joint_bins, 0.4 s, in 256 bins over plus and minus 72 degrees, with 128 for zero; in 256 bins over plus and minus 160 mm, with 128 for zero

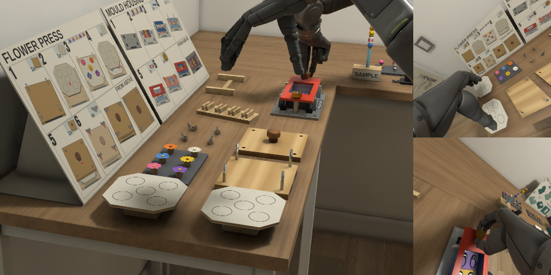R joints 122 49 -118 99 83 -109 147, 490 -366 865, 0 0 -100, -22 -98 0, 17, tips 15 30 124, 24 63 125, 6 62 125, -10 43 56, -22 42 51. L joints 120 64 -75 107 83 -92 42, 500 307 1058, 0 0 -100, -100 0 0, 96, tips 15 12 123, 21 -106 124, 4 -106 125, -13 -107 122, -28 -104 102. Torso joints 175. Base. Camera 333 1354 1340, 23 -90 -37, -97 -25 3

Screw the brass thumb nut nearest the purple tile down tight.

128 129 128 129 127 129 127 53 125 112 133 130 139 131 129 137 131 128 128 128 128 128 128 128 128 128 128 128 128 128 255 128 128 128 128 128 128 128 128 128 128 128 128 128 128 128 128 128 128 128
